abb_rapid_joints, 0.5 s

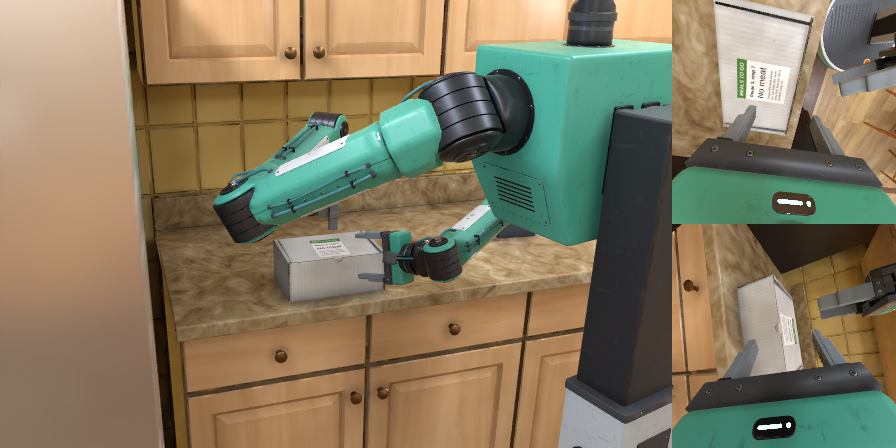R joints 50 1 -111 101 -31 -90 17, 452 172 129, 92 32 -23, 25 -5 97, 80. L joints 53 40 -57 107 64 -103 -48, 555 206 193, 1 -1 -100, -97 23 -1, 80. Torso joints 862. Base. Camera -718 946 710, 81 -48 -34, -51 -86 1
T_ROB_R: MoveAbsJ [50.1,1.1,-110.8,100.8,-30.8,-89.9,16.8], vmax, fine, tool0;
T_ROB_R: g_MoveTo 80.1;
T_ROB_L: MoveAbsJ [52.6,39.9,-57.4,106.6,64.1,-102.6,-48.0], vmax, fine, tool0;
T_ROB_L: g_MoveTo 80.0;
Set_torso [861.9];
Set_base [0.0,0.0,0.0];

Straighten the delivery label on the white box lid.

T_ROB_R: MoveAbsJ [50.8,2.6,-110.7,107.6,-30.9,-94.6,14.1], vmax, fine, tool0;
T_ROB_L: MoveAbsJ [58.9,43.0,-59.3,107.4,70.5,-103.3,-47.5], vmax, fine, tool0;
T_ROB_L: g_MoveTo 80.4;
Set_torso [861.0];
